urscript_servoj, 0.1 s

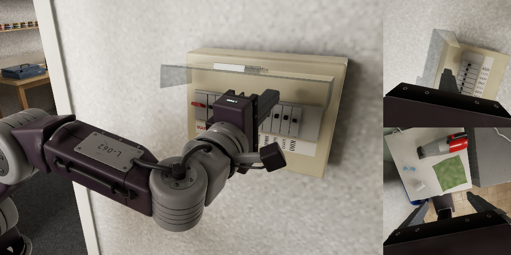R joints 0 31 64 0 85 0, 492 -187 1277, 0 0 -100, 0 -100 0, 110. L joints 4 37 64 -102 80 13, 552 472 1540, 15 97 17, 3 17 -99, 0. Torso joints 833. Camera 658 -21 1705, -43 81 -41, 89 46 -1
servoj([0.0001, 0.5410, 1.1196, -0.0002, 1.4801, -0.0001]) # right
rq_move(0) # right
servoj([0.0656, 0.6411, 1.1127, -1.7846, 1.3897, 0.2279]) # left
rq_move(255) # left
set_torso([0.833])

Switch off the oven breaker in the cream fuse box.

servoj([0.0006, 0.5324, 1.1306, -0.0004, 1.4777, -0.0005]) # right
servoj([0.1072, 0.7754, 0.9529, -1.7938, 1.3273, 0.2136]) # left
